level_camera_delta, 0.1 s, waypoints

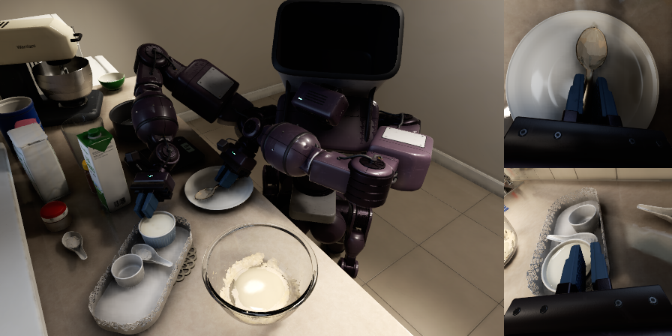R -271 607 629, -14 24 -96, -97 17 18, 11. L -87 646 791, -57 72 -40, -57 0 82, 14. Camera 680, 0 60 80, 100 1 0

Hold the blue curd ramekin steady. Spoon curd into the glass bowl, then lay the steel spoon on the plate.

R500501500501500500499 L499500499500500499486
